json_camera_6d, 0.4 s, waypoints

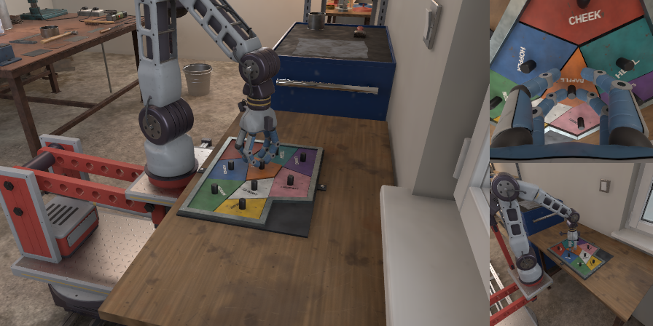R 35 -13 1045, 0 86 51, 84 -27 47, 29, tips 18 -23 147, 18 22 146, -18 14 144, -18 -14 145. Base. Camera 1352, 0 -86 -50
{"arm": {"position": [0.035, -0.013, 1.045], "rotation": [-0.543, -0.425, 0.724, 0.840, -0.274, 0.469], "gripper": 0.029, "thumb": [0.018, -0.023, 0.147], "index": [0.018, 0.022, 0.146], "middle": [-0.018, 0.014, 0.144], "ring": [-0.018, -0.014, 0.145]}, "base": [0.000, 0.000, 0.000]}

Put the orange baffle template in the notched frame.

{"arm": {"position": [0.035, -0.009, 1.048], "rotation": [-0.543, -0.424, 0.725, 0.839, -0.275, 0.469], "gripper": 0.031, "thumb": [0.018, -0.024, 0.147], "index": [0.018, 0.023, 0.146], "middle": [-0.018, 0.015, 0.144], "ring": [-0.018, -0.015, 0.145]}, "base": [0.000, 0.000, 0.000]}
